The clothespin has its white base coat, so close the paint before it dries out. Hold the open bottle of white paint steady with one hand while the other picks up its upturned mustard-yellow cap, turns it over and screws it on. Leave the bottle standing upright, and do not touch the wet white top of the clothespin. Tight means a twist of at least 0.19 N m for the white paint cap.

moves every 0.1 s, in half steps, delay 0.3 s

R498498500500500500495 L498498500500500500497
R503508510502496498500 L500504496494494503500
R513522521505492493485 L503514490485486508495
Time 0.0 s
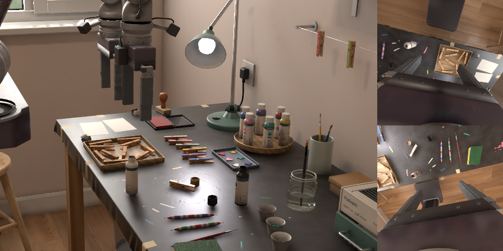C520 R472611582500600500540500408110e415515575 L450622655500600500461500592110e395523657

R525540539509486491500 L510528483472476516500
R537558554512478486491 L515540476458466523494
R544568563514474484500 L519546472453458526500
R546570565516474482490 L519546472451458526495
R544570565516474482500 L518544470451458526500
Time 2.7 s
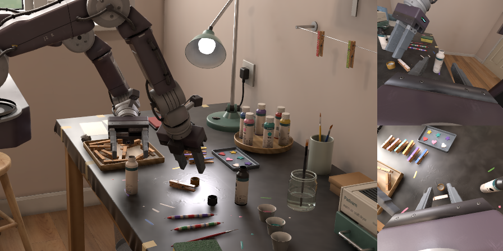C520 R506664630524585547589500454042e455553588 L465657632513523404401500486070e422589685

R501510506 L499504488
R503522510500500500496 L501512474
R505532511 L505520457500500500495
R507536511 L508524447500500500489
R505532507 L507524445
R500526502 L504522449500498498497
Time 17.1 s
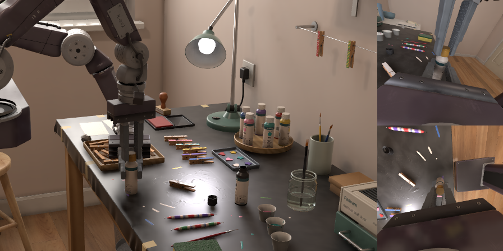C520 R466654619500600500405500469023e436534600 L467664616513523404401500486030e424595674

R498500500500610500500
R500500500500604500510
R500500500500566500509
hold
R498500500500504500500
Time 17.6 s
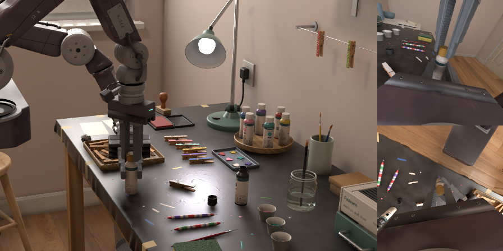C520 R466655619500600500422500562023e436534600 L467664616513523404401500486030e424595674

R498500500500492500500
R498498500500452500500
R498498500500410500500
R498498498500388500500
R498498498500382500500
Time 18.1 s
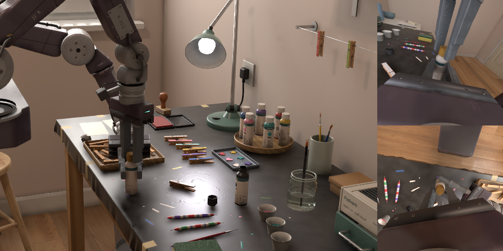C520 R467655619500600500420500560032e436534600 L467664616513523404401500486030e424595674

R498498500500382500500
R498498500500382500500
R498500500500382500500
R498500498500382500500
R498498498500384500500
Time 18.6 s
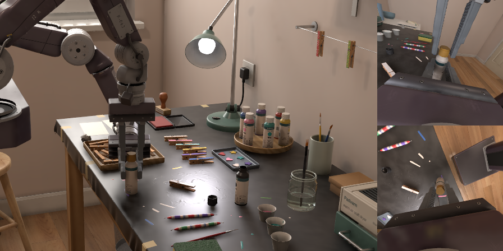C520 R466655619500600500408500461032e436534600 L467664616513523404401500486030e424595674

R498498500500384500500
R498498500500382500500
R498498500500382500500
R500498500500382500500
R498498500500382500500
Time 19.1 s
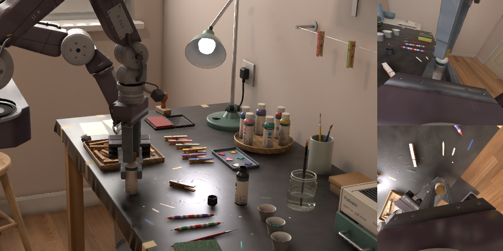C520 R466655619500600500489500401032e436534600 L467664616513523404401500486030e424595674

R498500500500382500500
R498500498500382500500
R498498498500384500500
R498498500500384498500
R498498500500382498500
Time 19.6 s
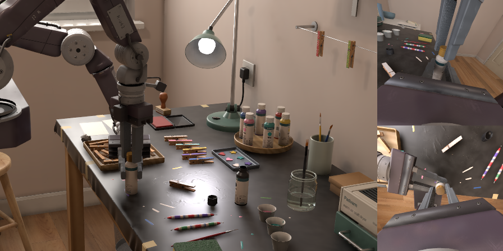C520 R466655619500600500582500443032e436534600 L467664616513523404401500486030e424595674

R498498500498382500500
R500498500500382500500
R498500500500390500483 L498498500500500500492
R498498498500430500500
hold
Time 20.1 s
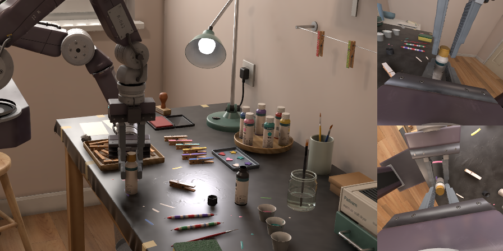C520 R467655619500600500590500544032e436534600 L467664616513523404401500486030e424595674

R498498500500496498500
L498498500500500500504
hold
hold
hold
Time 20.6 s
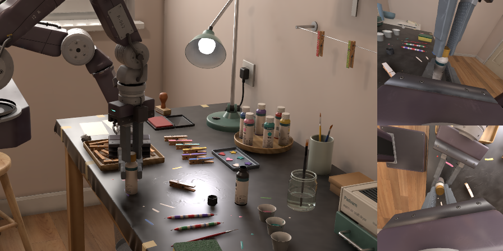C520 R466655619500600500572500570024e436534600 L467664616513523404401500486030e424595674

hold
R498498498500546500500
R498500498500590500500
R498500498500610500500
R498500500500612500500
R498500500500612500500
R498500500500612500500
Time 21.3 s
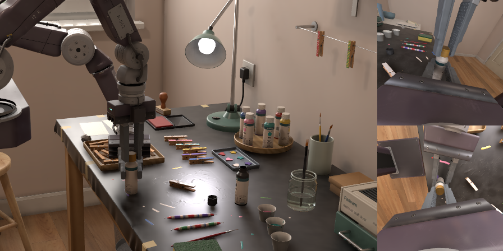C520 R466655619500600500594500535024e436534600 L467664616513523404401500487030e424595674

R498500500500612500500
R498500500500612500500
R498500500500612500500
R498500500500614500500
R498500500500614500500
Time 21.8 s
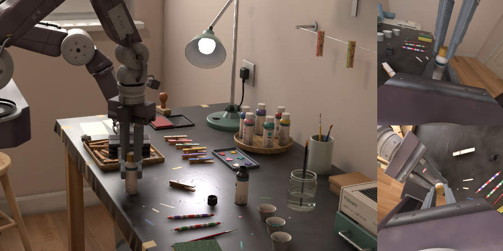C520 R466655619500600500579500439024e436534600 L467664616513523404401500486030e424595674

R498500500500612500500
R498500500500612500500
R498500500500612500500
R498500500500612500500
R500500500500612500500
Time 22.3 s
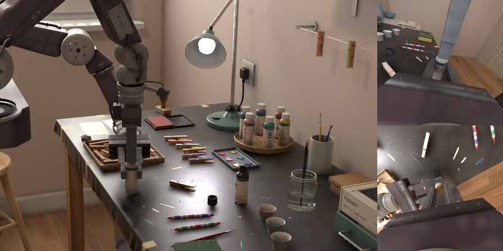C520 R466655619500600500489500401024e436534600 L467664616513523404401500486030e424595674

R500500500500612500500
R500500500500612500500
R498500500500612500500
R498500500500612500500
R498500500500614500500
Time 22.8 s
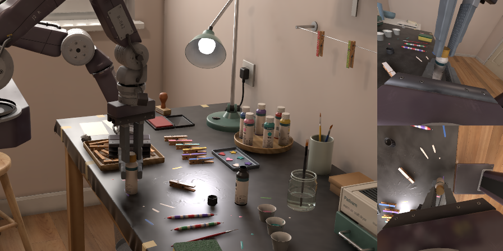C520 R466655619500600500410500457024e436534600 L467664616513523404401499486030e424595674

R500500500500610500500
R500500500500592500500
R498500498500568500500
R496500498500540500500
hold
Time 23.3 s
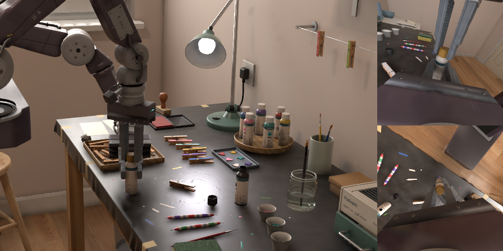C520 R467655619500600500414500551024e436534600 L467664616512523404401499487030e424595673

hold
hold
R496498497500502504518 L502498502500496498526
hold
hold
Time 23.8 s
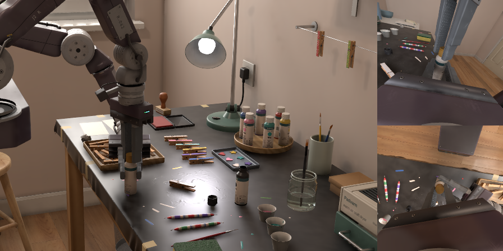C520 R467655619501600500428501570024e436534600 L467664615511524403401500488030e424595673

hold
R498500500500502500500
L498500500
R498492500500500500504 L497496508498500500506
R498478500 L495488525
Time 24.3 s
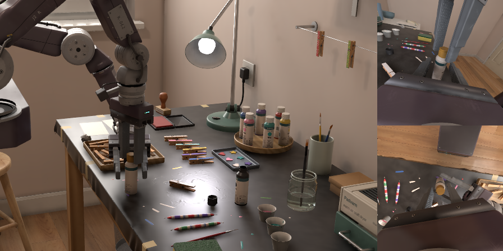C520 R466655619500600500429500570042e436534600 L467664616513523404401500487056e424595674

R497460494500500500506 L492474547500500500508
R498444486 L488458568
R498436470500500500506 L487452572
R500438448 L489452560
R499448440 L492464537
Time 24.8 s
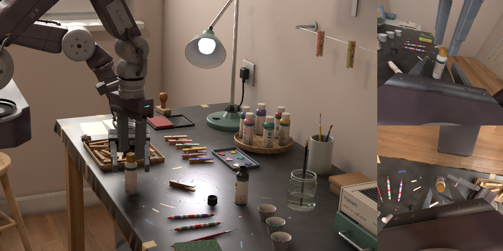C520 R467648618500600500429500571052e433530597 L466660625513523404401500486070e423591680

R500460450 L496482517
R500474468 L498494502
R498488486
R498496496498500500503
hold
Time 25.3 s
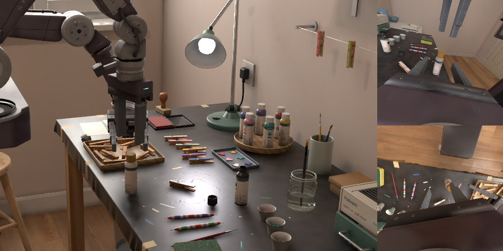C520 R467636606500600501429500571058e426522587 L464653634513523404401500487070e421585685

hold
hold
hold
hold
hold
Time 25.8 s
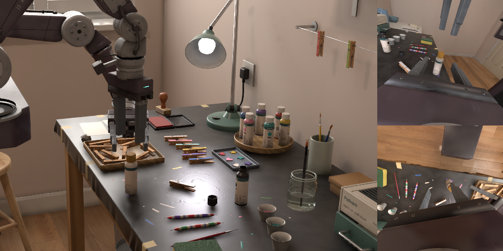C520 R467636605500600500429500571061e426522587 L464653634513523404401500487070e421585685

L498498500
hold
hold
hold
hold
